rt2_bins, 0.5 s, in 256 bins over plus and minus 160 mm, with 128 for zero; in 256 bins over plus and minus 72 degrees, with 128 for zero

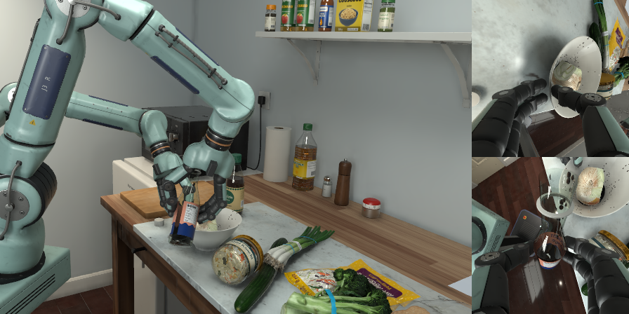R 235 -528 180, 11 37 -92, 41 -86 -30, 46, tips 0 -37 176, 15 31 178, -15 32 178. L 468 -447 83, -29 -50 -82, -41 -71 57, 6, tips 0 12 176, 15 -16 178, -15 -16 178. Camera -730 -817 554, 95 18 -24, 20 -98 5

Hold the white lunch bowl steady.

0 138 127 145 127 81 128 202 128 128 128 128 128 128 128 128 128 128 128 128 128 128 128 255 128 128 128 128 128 128 128 128 128
